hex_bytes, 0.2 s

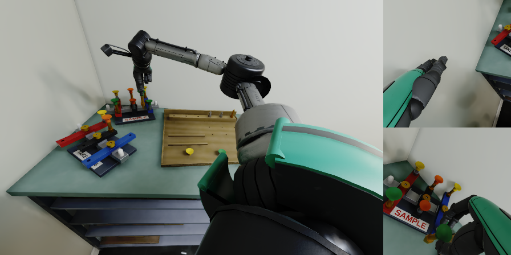R -211 235 583, 0 100 2, -35 -2 94, 27, tips 15 25 125, 24 66 126, 6 68 126, -10 42 56, -22 42 51. L -344 113 -1, -1 100 -1, 82 0 -57, 29, tips 55 -104 74, 27 -143 97, 4 -154 102, -18 -145 97, -39 -121 88. Base. Head -55 31. Camera 1303, 6 58 81, 99 -11 0

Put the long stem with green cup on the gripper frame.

A3875B7788138067AADFC800800800800800800800800800800800800800800800800800800800800800B168008008008008008008008008008008008007FF800800800800800800800
